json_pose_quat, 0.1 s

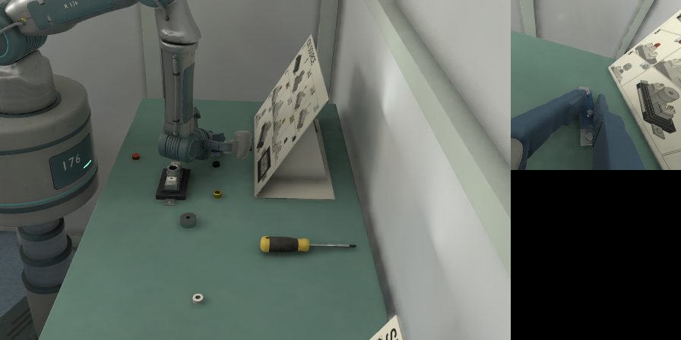R 405 289 853, -8 91 -40, 99 12 7, 17. Camera 1051 -894 1601, -35 77 -53, 90 43 3
{"arm": {"position": [0.405, 0.289, 0.853], "rotation": [0.389, -0.541, -0.640, -0.383], "gripper": 0.017}}

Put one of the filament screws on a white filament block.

{"arm": {"position": [0.404, 0.288, 0.853], "rotation": [0.389, -0.541, -0.640, -0.382], "gripper": 0.000}}
